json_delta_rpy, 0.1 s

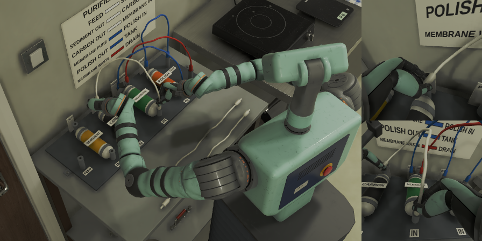R 534 88 101, 10 56 -82, 99 -17 0, 0, tips 15 32 104, 18 41 105, 3 49 105. L 670 268 84, 55 -32 -77, -55 -84 -5, 6, tips 17 -30 104, 18 -52 105, 4 -46 105. Base. Camera -406 698 1411, 50 -37 -78, -58 -81 2

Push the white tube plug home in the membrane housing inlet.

{"right": {"position": {"x": -0.5, "y": -0.9, "z": -1.0}}, "left": {"grip": 0.00}}
